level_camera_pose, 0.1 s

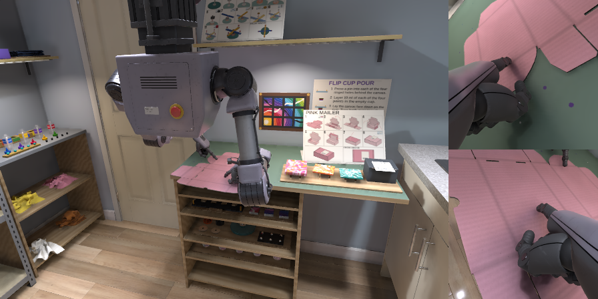R 21 635 1150, -12 97 -22, -28 18 94, 6, tips 32 76 90, 31 149 88, 5 44 75, -11 40 66, -27 37 61. L -166 621 1521, -21 97 13, -94 -24 23, 2, tips 33 -78 95, 31 -147 92, 5 -44 74, -11 -40 66, -27 -37 60. Base. Camera 1448, -1 36 93, 100 4 0
R505659538488597478472518594006t500500500i500500500m500500500r500500500l500500500 L458655630479597513406476523002t500500500i500500500m500500500r500500500l500500500 B500500500

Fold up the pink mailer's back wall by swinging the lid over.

R506660537490596474472523593002i499491511l500500501 L455655628478597511405476519001t500500501i500501501r500500499l499500500
